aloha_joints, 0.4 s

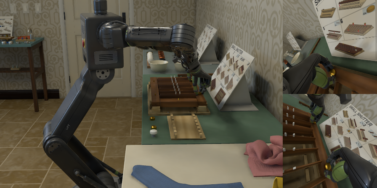R joints 96 47 -122 112 -134 37 -119, 481 -139 66, 1 2 -100, 86 50 2, 21, tips 15 28 124, 24 64 125, 6 64 126, -10 40 65, -22 39 59. L joints 66 25 -79 94 31 -96 95, 545 111 68, 1 1 -100, -86 -50 -1, 21, tips 15 -28 124, 23 -64 126, 6 -63 125, -10 -40 66, -21 -39 59. Torso joints 433. Base. Camera -208 -1700 588, 23 93 -30, 97 -25 -2
[1.151, 0.430, -1.383, 1.645, 0.537, -1.675, 1.656, 0.22, 0.015, -0.028, 0.124, 0.023, -0.064, 0.126, 0.006, -0.063, 0.125, -0.010, -0.040, 0.066, -0.021, -0.039, 0.059, 1.677, 0.812, -2.121, 1.962, -2.335, 0.641, -2.074, 0.21, 0.015, 0.028, 0.124, 0.024, 0.064, 0.125, 0.006, 0.064, 0.126, -0.010, 0.040, 0.065, -0.022, 0.039, 0.059, 0.433, 0.000, 0.000, 0.000]

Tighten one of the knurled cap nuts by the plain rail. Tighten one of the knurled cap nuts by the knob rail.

[1.151, 0.430, -1.383, 1.644, 0.537, -1.675, 1.656, 0.03, 0.016, -0.043, 0.120, 0.023, -0.055, 0.123, 0.006, -0.056, 0.123, -0.010, -0.041, 0.064, -0.021, -0.039, 0.057, 1.677, 0.812, -2.121, 1.963, -2.337, 0.642, -2.072, 0.02, 0.017, 0.051, 0.117, 0.022, 0.054, 0.122, 0.005, 0.052, 0.121, -0.010, 0.040, 0.063, -0.021, 0.040, 0.056, 0.433, 0.000, 0.000, 0.000]
